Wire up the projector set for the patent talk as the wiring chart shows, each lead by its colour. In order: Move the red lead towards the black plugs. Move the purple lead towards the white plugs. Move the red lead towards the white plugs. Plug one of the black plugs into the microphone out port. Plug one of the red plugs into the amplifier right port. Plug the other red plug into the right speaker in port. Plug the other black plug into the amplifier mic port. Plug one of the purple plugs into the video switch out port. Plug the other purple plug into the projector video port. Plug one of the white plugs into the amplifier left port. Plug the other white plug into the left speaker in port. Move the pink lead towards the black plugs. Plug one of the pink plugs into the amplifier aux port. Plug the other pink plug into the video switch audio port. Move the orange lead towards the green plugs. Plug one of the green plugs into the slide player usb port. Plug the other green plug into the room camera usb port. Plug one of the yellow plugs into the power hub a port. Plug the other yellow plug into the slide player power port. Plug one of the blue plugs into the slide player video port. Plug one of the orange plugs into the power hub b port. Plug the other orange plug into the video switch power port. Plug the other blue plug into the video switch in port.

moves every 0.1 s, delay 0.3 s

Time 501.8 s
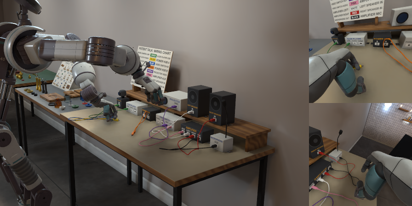C515 R502631742521597515558500418020t524530633i525586635m509554593e443549651 L435685847535593487465500406014t524466633i526418635m509446593e359569907

L511499512500499501500t501496498i501505498m500500499
L512499512t499503502i499497502m500500502
L512502511
L510505511
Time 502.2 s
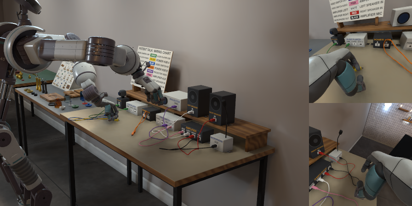C515 R502631742521597515558500418020t524530633i525586635m509554593e443549651 L438685850535593487465500406007t525462632i526422634m508446592e358568907

L506510508t500501500i500499500e502504498
L501512504e502506498
L493510503e498505501
L488504506
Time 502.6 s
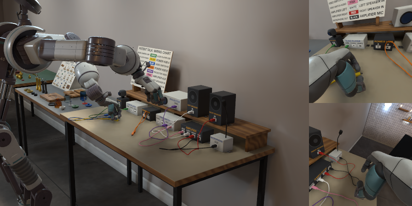C515 R502631742521597515558500418020t524530633i525586635m509554593e443549651 L442686855535593487466500406011t524464633i526420635m508446593e358568907

L485500508
L486500507
L491503504
L498504501
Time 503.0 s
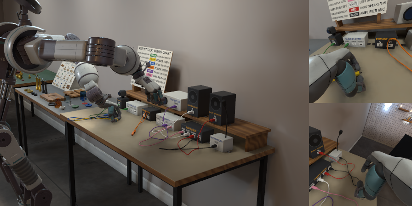C515 R502631742521597515558500418020t524530633i525586635m509554593e443549651 L439689857535593487466500406010t524464633i526420635m508446593e356569909

hold
hold
hold
hold
